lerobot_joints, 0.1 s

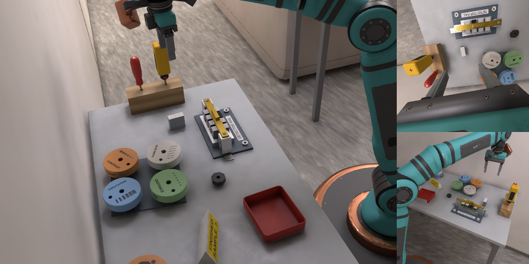R joints 47 12 68 0 100 -33, 545 -510 1121, 0 1 -100, 24 97 1, 71. Camera 1033 424 1672, -40 -66 -63, -81 57 -9
{"j1.pos": 46.6, "j2.pos": 12.0, "j3.pos": 68.3, "j4.pos": 0.3, "j5.pos": 99.8, "j6.pos": -32.6, "grip.pos": 65}

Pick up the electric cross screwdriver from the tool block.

{"j1.pos": 52.5, "j2.pos": 16.6, "j3.pos": 63.1, "j4.pos": -0.2, "j5.pos": 100.2, "j6.pos": -35.0, "grip.pos": 61}
